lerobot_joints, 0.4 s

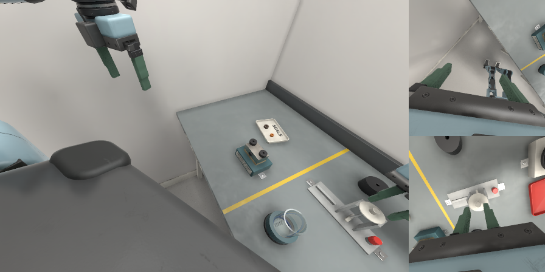R joints 111 54 -75 110 89 -99 94, 482 -269 944, 0 1 -100, -62 -78 -1, 30. L joints 21 116 32 116 124 -98 37, 369 381 1128, 0 0 -100, 0 -100 0, 110. Torso joints 389. Base. Camera 187 42 1289, 56 35 -75, 53 -85 0
{"right_j1.pos": 111.2, "right_j2.pos": 53.9, "right_j3.pos": -75.3, "right_j4.pos": 110.3, "right_j5.pos": 89.3, "right_j6.pos": -99.4, "right_j7.pos": 94.3, "right_grip.pos": 27, "left_j1.pos": 21.2, "left_j2.pos": 116.5, "left_j3.pos": 31.5, "left_j4.pos": 115.5, "left_j5.pos": 124.0, "left_j6.pos": -97.7, "left_j7.pos": 37.1, "left_grip.pos": 100, "t1.pos": 388.8, "forward.pos": 0.0, "left.pos": 0.0, "turn_left.pos": 0.0}

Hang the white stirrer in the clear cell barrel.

{"right_j1.pos": 109.1, "right_j2.pos": 54.6, "right_j3.pos": -75.9, "right_j4.pos": 111.1, "right_j5.pos": 87.5, "right_j6.pos": -97.5, "right_j7.pos": 94.2, "right_grip.pos": 27, "left_j1.pos": 21.2, "left_j2.pos": 116.5, "left_j3.pos": 31.5, "left_j4.pos": 115.5, "left_j5.pos": 124.0, "left_j6.pos": -97.7, "left_j7.pos": 37.0, "left_grip.pos": 100, "t1.pos": 388.8, "forward.pos": -0.1, "left.pos": -0.1, "turn_left.pos": 0.0}
